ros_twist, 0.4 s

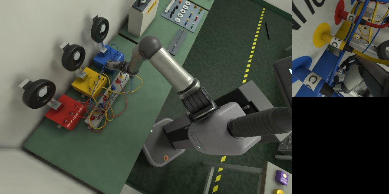R 247 -654 82, -11 -86 -50, 99 -12 0, 17, tips 14 19 91, 14 61 91, 5 36 62, -8 33 55. Base. Camera 428 -128 891, -31 -24 -92, -86 48 17

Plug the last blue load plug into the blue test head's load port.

twist: {linear: {x: -0.002, y: 0.003, z: 0.007}, angular: {x: 0.00, y: 0.00, z: 0.00}}
gripper: {position: 0.016}
thumb: {thumb_x: 0.000, thumb_y: 0.003, thumb_z: -0.001}
index: {index_x: 0.000, index_y: -0.004, index_z: 0.000}
middle: {middle_x: 0.003, middle_y: 0.002, middle_z: 0.003}
ring: {ring_x: 0.001, ring_y: 0.001, ring_z: -0.003}
cmd_vel: {linear: {x: 0.000, y: 0.000}, angular: {z: 0.000}}
